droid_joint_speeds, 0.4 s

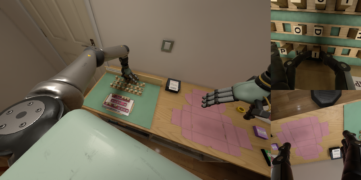R joints 144 41 -124 123 -73 35 76, 437 -212 375, 0 0 -100, 0 100 0, 126, tips 0 -75 145, 23 74 147, 0 74 147, -23 74 147. L joints 83 33 -112 41 -65 20 20, 651 403 52, 1 -9 -100, -13 99 -9, 16, tips 0 17 145, 23 -98 133, 0 -16 147, -23 -102 129. Torso joints 795. Base. Head 28 53. Camera 122 35 713, 53 28 -80, 47 -88 0

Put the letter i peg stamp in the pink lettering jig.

[0.00, 0.00, 0.00, 0.00, 0.00, 0.00, 0.00, 0.00, 0.000, 0.000, 0.000, 0.000, 0.000, 0.000, 0.000, 0.000, 0.000, 0.000, 0.000, 0.000, 0.00, 0.00, 0.00, 0.00, 0.00, 0.00, 0.00, 1.00, 0.000, -0.016, -0.008, 0.000, 0.012, 0.014, 0.000, 0.028, -0.013, 0.000, 0.013, 0.010, 0.000, 0.000, 0.000, 0.000, 0.00, 0.00]
